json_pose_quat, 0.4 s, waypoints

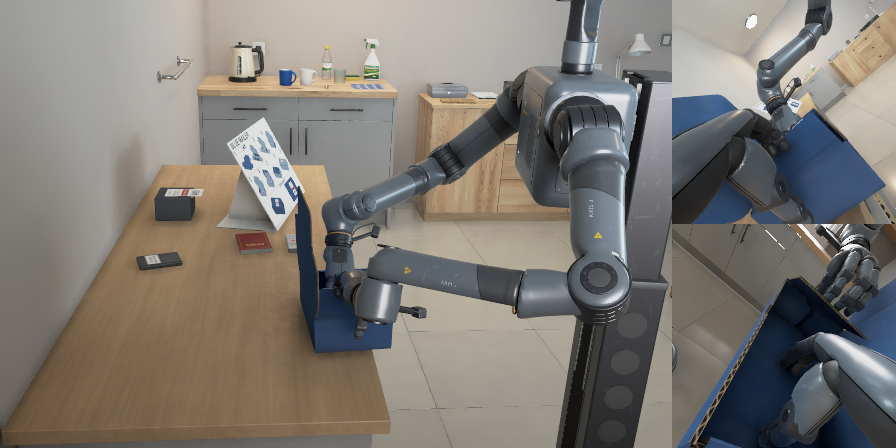R 498 25 818, 6 2 -100, -14 99 2, 80, tips 17 -3 123, 28 93 125, 6 94 124, -17 94 121. L 458 182 895, 23 -49 -84, -22 82 -54, 73, tips 17 9 123, 26 -79 124, 6 -83 124, -16 -82 121. Base. Camera 384 1426 1519, 9 -94 -34, -99 -10 3
{"right": {"position": [0.498, 0.025, 0.818], "rotation": [0.031, -0.068, 0.997, 0.010], "gripper": 0.080, "thumb": [0.017, -0.003, 0.123], "index": [0.028, 0.093, 0.125], "middle": [0.006, 0.094, 0.124], "ring": [-0.017, 0.094, 0.121]}, "left": {"position": [0.458, 0.182, 0.895], "rotation": [0.082, -0.137, 0.950, -0.270], "gripper": 0.073, "thumb": [0.017, 0.009, 0.123], "index": [0.026, -0.079, 0.124], "middle": [0.006, -0.083, 0.124], "ring": [-0.016, -0.082, 0.121]}, "base": [0.000, 0.000, 0.000]}

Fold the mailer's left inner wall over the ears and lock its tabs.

{"right": {"position": [0.498, 0.023, 0.803], "rotation": [0.029, -0.067, 0.997, 0.008], "gripper": 0.076, "thumb": [0.017, 0.001, 0.123], "ring": [-0.016, 0.094, 0.122]}, "left": {"position": [0.464, 0.167, 0.875], "rotation": [0.066, -0.134, 0.978, -0.147], "gripper": 0.066, "thumb": [0.017, 0.009, 0.124], "index": [0.026, -0.072, 0.124], "middle": [0.006, -0.075, 0.125], "ring": [-0.015, -0.074, 0.121]}, "base": [0.000, 0.000, -0.001]}
